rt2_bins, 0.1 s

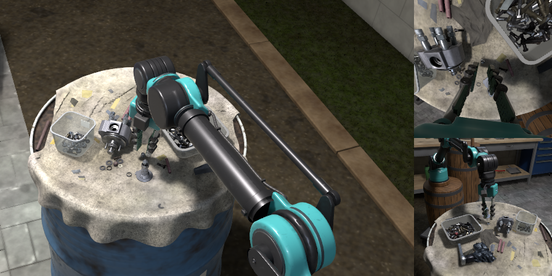R 768 661 54, 9 12 -99, -6 -99 -13, 23. Camera -99 260 1009, 70 19 -69, 36 -93 11

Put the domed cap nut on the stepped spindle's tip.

0 130 130 125 122 133 124 210
